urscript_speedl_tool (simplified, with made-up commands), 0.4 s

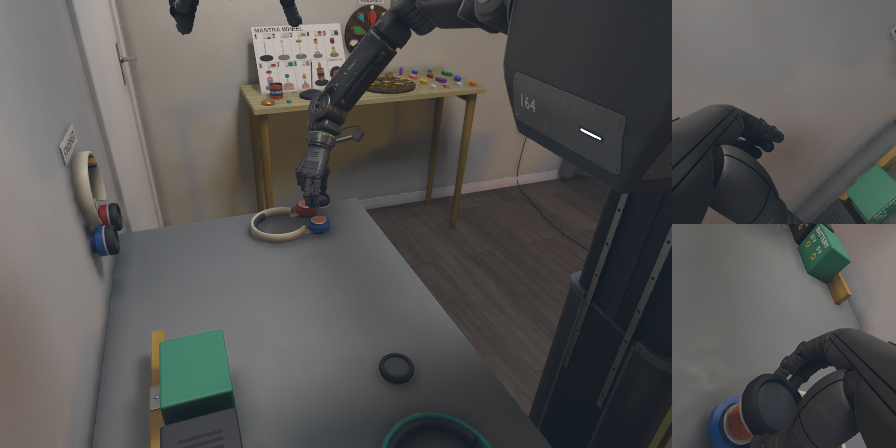R -40 501 957, 0 100 -1, -35 -1 -94, 44, tips 13 10 104, 20 67 105, 5 67 105, -8 34 51, -18 34 46. L -88 59 474, 0 100 0, 97 0 23, 81, tips 13 10 103, 18 -89 104, 3 -90 105, -11 -90 102, -24 -88 86. Base. Camera 587, 0 51 86, 100 0 0

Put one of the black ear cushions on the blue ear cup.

right: speedl(in_tool([-0.001, 0.000, 0.021, 0.00, 0.00, 0.00]), a=5)
right: rq_move(159)
right: set_thumb([0.001, -0.018, 0.003])
right: set_index([-0.001, 0.008, 0.002])
right: set_middle([0.000, 0.007, 0.002])
right: set_ring([0.000, 0.001, 0.003])
right: set_little([-0.002, -0.001, 0.002])
left: speedl(in_tool([0.000, 0.000, 0.000, 0.00, 0.00, 0.00]), a=5)
left: rq_move(0)
left: set_thumb([0.000, 0.000, 0.000])
left: set_index([0.000, 0.000, 0.000])
left: set_middle([0.000, 0.000, 0.000])
left: set_ring([0.000, 0.000, 0.000])
left: set_little([0.000, 0.000, 0.000])
set_base([0.000, 0.000, 0.000])
